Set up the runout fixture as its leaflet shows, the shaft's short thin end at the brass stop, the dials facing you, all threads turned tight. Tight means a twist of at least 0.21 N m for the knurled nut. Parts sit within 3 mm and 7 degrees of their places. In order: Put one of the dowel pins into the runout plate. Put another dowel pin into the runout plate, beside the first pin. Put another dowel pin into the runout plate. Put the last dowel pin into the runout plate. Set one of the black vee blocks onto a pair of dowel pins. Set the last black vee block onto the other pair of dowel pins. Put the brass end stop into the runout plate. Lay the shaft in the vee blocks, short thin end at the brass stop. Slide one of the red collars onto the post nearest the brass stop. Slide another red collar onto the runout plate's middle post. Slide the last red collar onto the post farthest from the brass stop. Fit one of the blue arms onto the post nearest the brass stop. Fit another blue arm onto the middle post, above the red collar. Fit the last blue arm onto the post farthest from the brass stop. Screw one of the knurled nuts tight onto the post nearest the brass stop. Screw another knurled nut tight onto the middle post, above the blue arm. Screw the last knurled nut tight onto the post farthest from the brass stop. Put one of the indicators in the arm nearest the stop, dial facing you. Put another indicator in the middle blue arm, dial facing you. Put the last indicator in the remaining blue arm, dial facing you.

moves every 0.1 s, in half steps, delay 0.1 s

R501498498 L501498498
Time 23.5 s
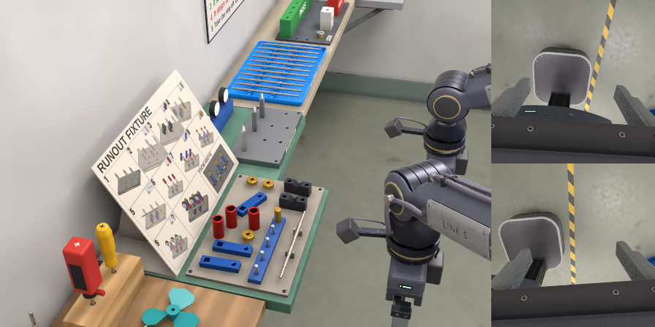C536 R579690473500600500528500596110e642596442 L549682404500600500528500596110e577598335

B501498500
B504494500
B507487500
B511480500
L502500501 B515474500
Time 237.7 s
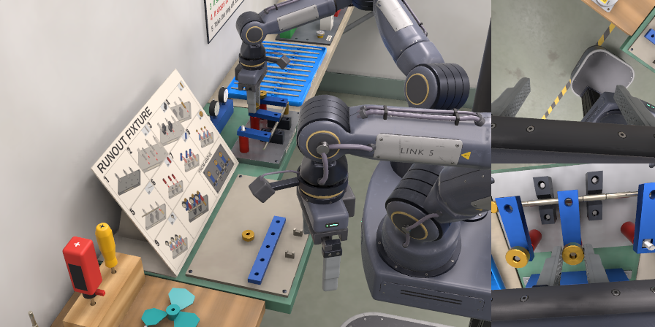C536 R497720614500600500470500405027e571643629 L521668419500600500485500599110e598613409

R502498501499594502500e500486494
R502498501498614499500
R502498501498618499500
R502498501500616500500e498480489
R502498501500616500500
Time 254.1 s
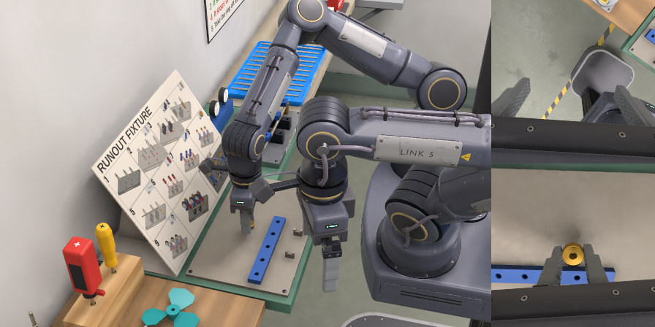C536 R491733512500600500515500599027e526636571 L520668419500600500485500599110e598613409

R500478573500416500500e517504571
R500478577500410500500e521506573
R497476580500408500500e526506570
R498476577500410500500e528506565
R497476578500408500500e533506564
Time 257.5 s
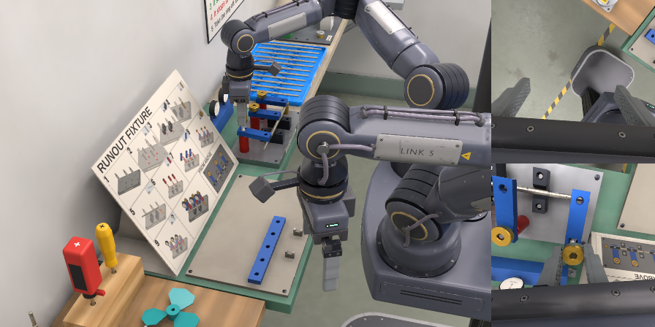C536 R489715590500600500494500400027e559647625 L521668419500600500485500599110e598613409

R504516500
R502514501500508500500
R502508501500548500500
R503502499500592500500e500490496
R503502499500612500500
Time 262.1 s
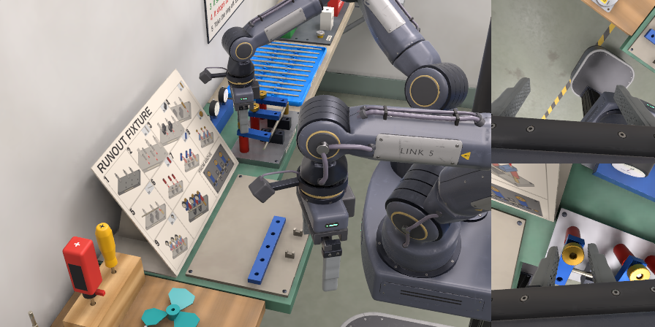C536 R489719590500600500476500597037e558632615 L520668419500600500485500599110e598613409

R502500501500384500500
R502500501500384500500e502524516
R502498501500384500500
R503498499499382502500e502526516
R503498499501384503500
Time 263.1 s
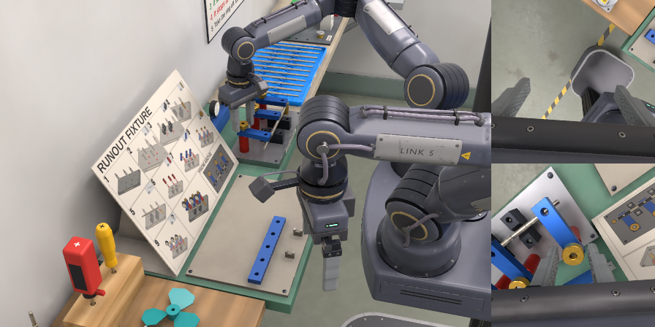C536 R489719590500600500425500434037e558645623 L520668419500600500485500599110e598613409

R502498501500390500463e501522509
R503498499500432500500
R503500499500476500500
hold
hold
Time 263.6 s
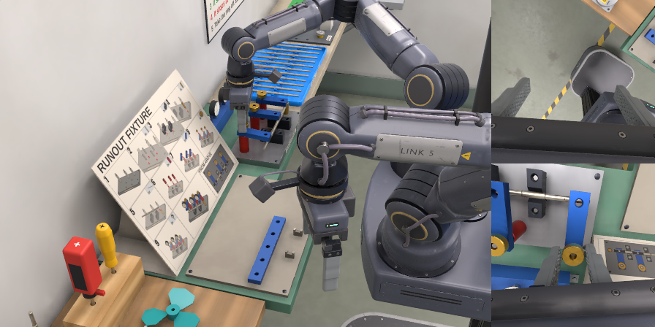C536 R489719591500600500490500400027e558649625 L521668419500600500485500599110e598613409

hold
R500498500500508500500
R500498500500550500500
R500498500499594502500e502484494
R502498501499614502500
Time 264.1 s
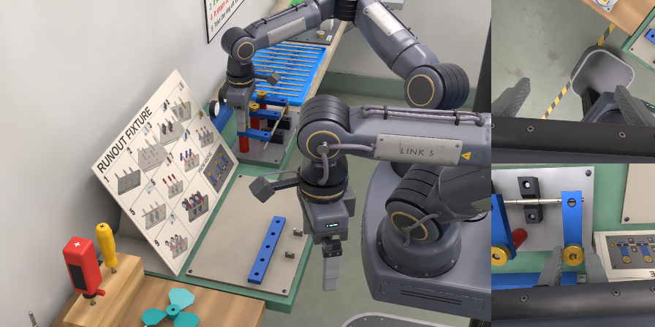C536 R489719591500600500466500406026e558648625 L521668419500600500485500599110e598613409

R502498501500618500500e501478492
R502498501500616500500
R502498501500618500500e500478489
R502498501500618500500
R502498501500618500500
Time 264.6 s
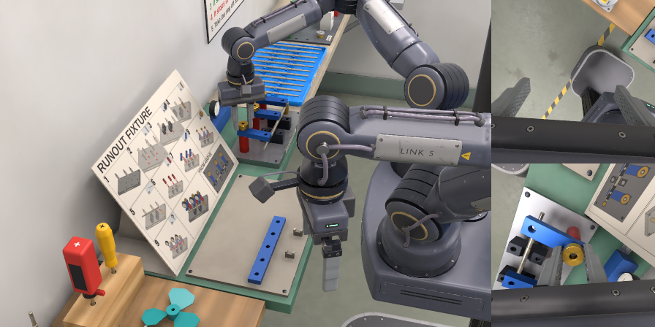C536 R489719590500600500401500487026e558642622 L520668419500600500485500599110e598613409

R502498501500616500500e499478487
R502498501500616500500
R504498501500616500500
R504498501500616500500e499478485
R504498500500618500500
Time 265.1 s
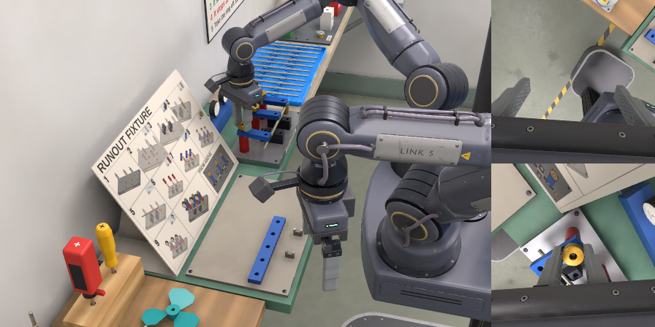C536 R489719590500600500442500582026e558635618 L520668419500600500485500599110e598613409

R504498500500618500500
R504498500500620500500e496478481
R504498500500618500500
R504498500500618500500
R504498500500618500500e495480479
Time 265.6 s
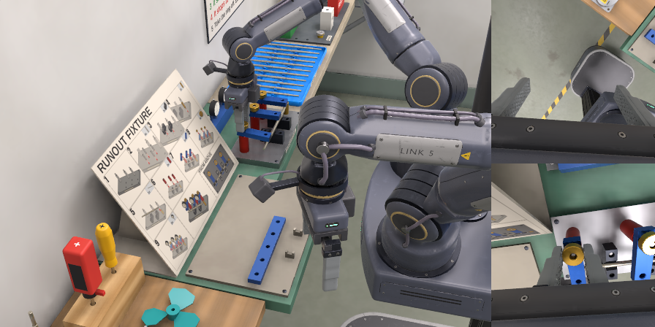C536 R489720591499600500547500589026e557629613 L520668419500600500485500599110e598613409

R504498500498616499500
R503498499498616499500
R503498499500618500500e494480476
R503498497500616500500
R503498499500616500500
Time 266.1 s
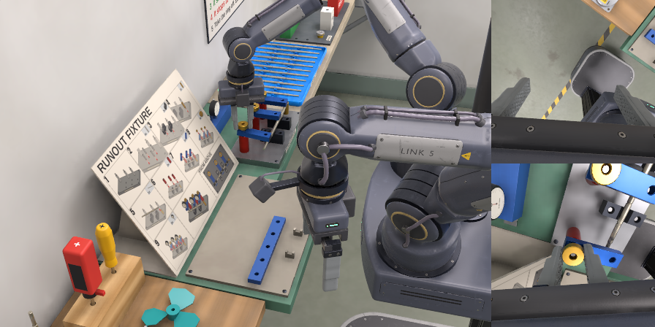C536 R489720591500600500599500510026e556624607 L521668419500600500485500599110e598613409

R503498499500610500511e496484477
R503498499500566500500
R503498499500524500500
hold
hold
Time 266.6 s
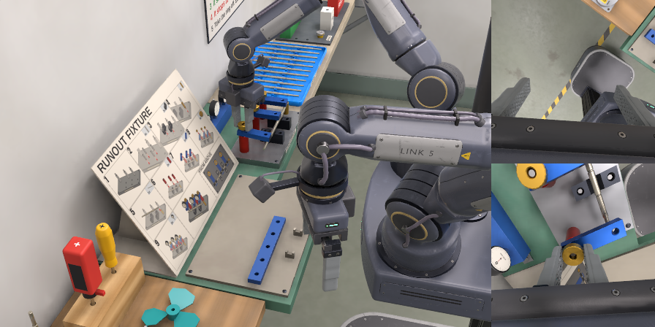C536 R489720591500600500580500440029e555620603 L521668419500600500485500599110e598613409

hold
hold
hold
R502500501500450500500
R503500499500402500500
R502498501500386500500e506520528
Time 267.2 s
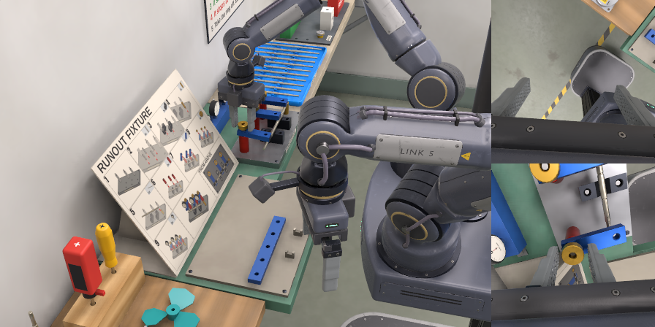C536 R489720590500600500593500462037e555621603 L520668419500600500485500599110e598613409

R502498501500384500500
R502498501500382500500
R503498499500384500500e503522525
R503500499500384500500
R502500501500382500500
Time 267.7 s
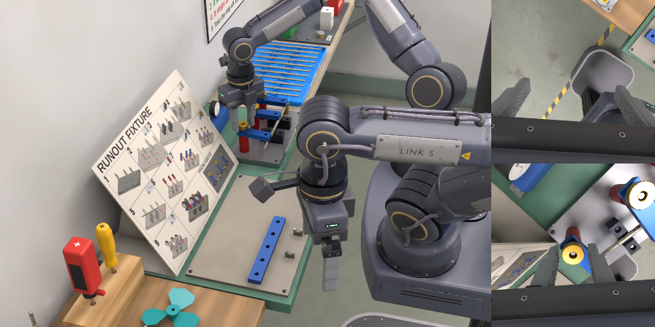C536 R489720590500600500576500564037e557626610 L520668419500600500485500599110e598613409

R502498501500384500500e503524520
R502498501500382500500
R502498501500384500500
R503498499500384500500e501524520
R503500499500382500500
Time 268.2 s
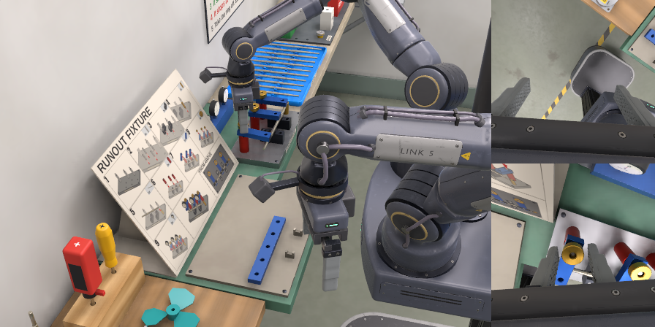C536 R489719591500600500478500598037e558632615 L520668419500600500485500599110e598613409

R502500501500384500500
R502500501500382500500e502526518
R503498499500382500500
R503498499500386500500e501526515
R503498499502386501500
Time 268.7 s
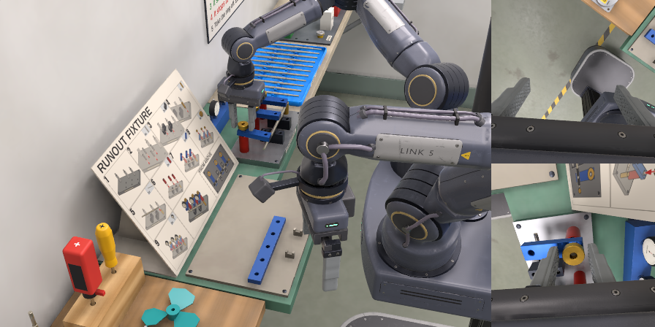C536 R489720591500600500403500525037e558639620 L520668419500600500485500599110e598613409

R502500501499384502500
R502498501500382500500e501526513
R500498500500382500500
R501500498500384500500
R503500499500384500500e500524511
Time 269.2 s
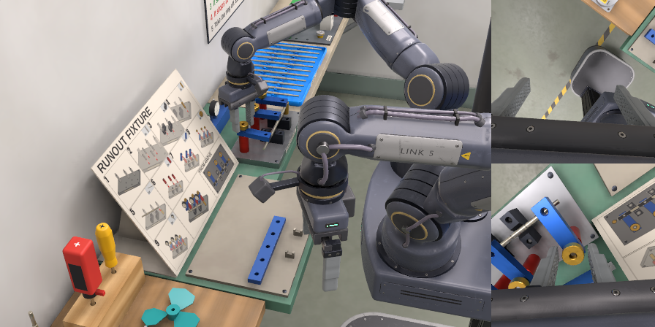C536 R489720591500600500433500426037e558645624 L520668419500600500485500599110e598613409

R503498499500390500463
R502498501499432502500
hold
R502498501500496500500
hold
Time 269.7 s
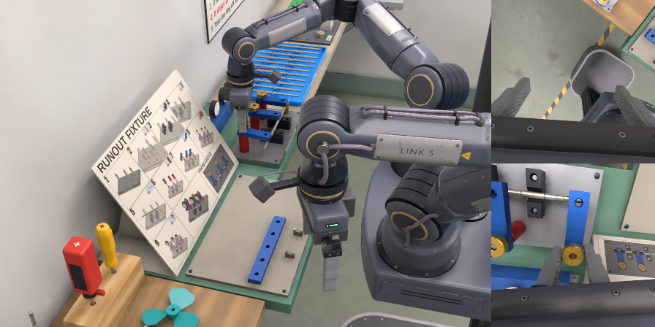C536 R489720591500600500489500401027e559649625 L521668419500600500485500599110e598613409

hold
R502498501500510500500
R502498501500550500500e499494497
R502498501500592500500
R502498501500614500500e499480491
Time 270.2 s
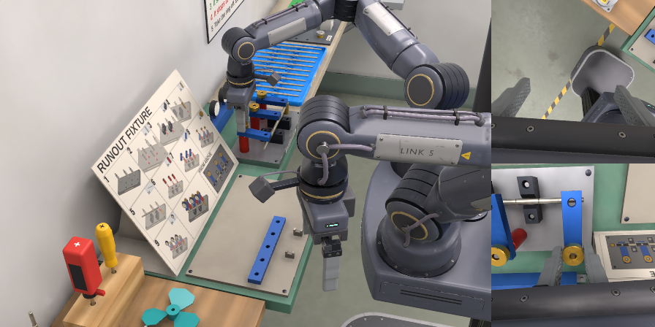C536 R489720591500600500475500403026e558648625 L520668419500600500485500599110e598613409

R502500501500618500500
R502500501500616500500e500478489
R502500501500618500500
R502498501500618500500e498480489
R502498501500616500500
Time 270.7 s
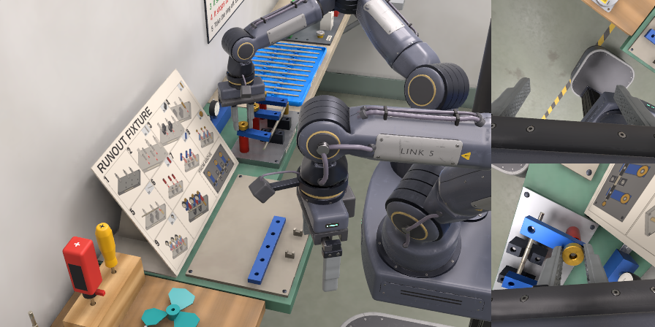C536 R489720590500600500401500486026e558642622 L521668419500600500485500599110e598613409

R502498501500618500500
R502498501500618500500e499476485
R502498501500616500500
R504498501500620500500
R504500500500618500500e499478485
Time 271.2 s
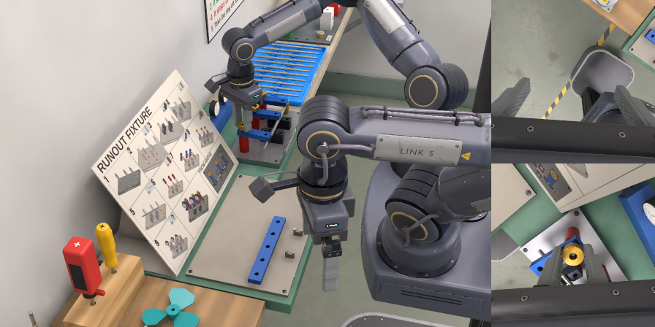C536 R489720590500600500442500581026e558636618 L520668419500600500485500599110e598613409

R504500500500618500500
R504500500500616500500
R504500500500616500500e496480481
R504500500500616500500
R504500500500618500500
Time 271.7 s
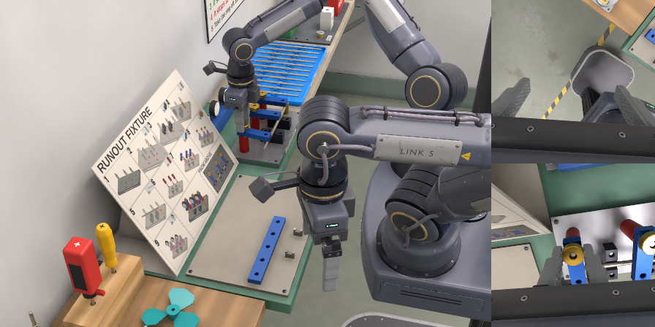C536 R489720591500600500546500589026e557630613 L520668419500600500485500599110e598613409

R503500499498618499500e496480481
R503500499498616499500
R503500499500616500500
R503500499500618500500e496482477
R503500499500618500500
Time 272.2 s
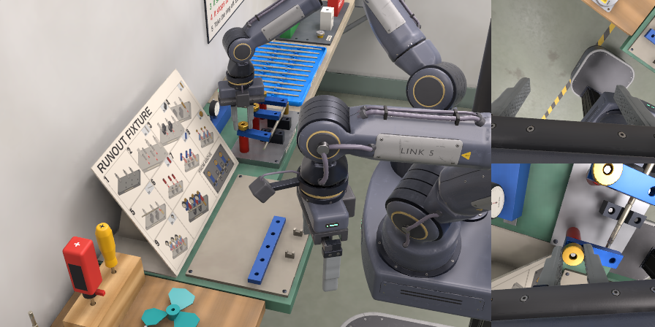C536 R489720591500600500600500500026e556624607 L521668419500600500485500599110e598613409

R503500499500610500511
R503498499500568500500
R503498499500524500500
hold
hold
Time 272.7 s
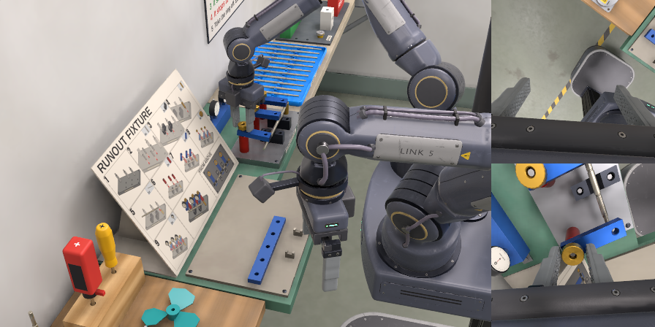C536 R489720591500600500580500440037e555620602 L520668419500600500485500599110e598613409

hold
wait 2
R502500501500452500500e504512517
R502500501500402500500
R502500501500386500500
R502498501499384502500e505518526
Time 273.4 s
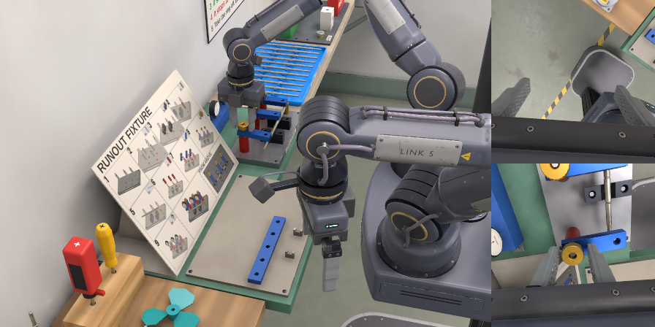C536 R489720590500600500596500472037e555623605 L520668419500600500485500599110e598613409

R503498499500384500500
R503498499500384500500e505522526
R503498499500384500500
R502500501500382500500
R502500501500384500500e502524522
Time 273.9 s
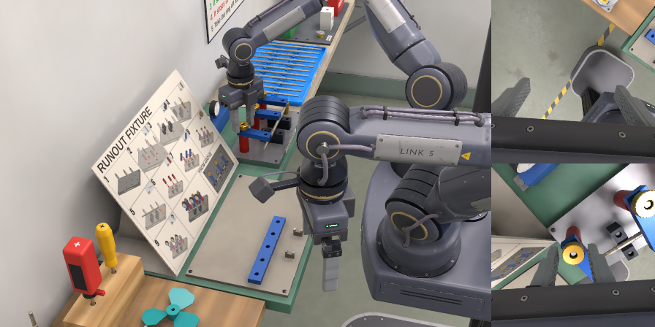C536 R489720590500600500569500572037e557628611 L520668419500600500485500599110e598613409

R502498501500382500500
R502498501500384500500e505526521
R503500499500382500500
R502500501500382500500
R503498499500382500500e502524518
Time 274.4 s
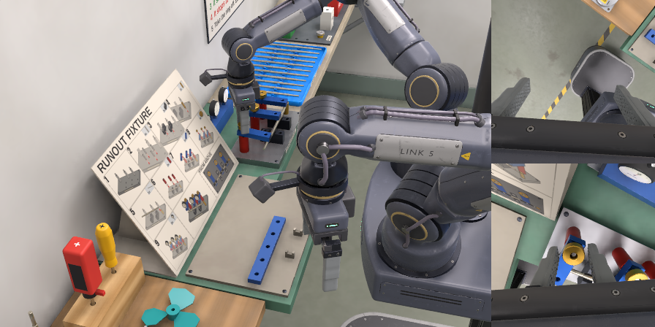C536 R489720591500600500468500595037e558634617 L520668419500600500485500599110e598614409

R502498501500382500500
R502498501500384500500
R503500499499382502500e502526516
R503500499501382503500
R502500501502382501500e501528515
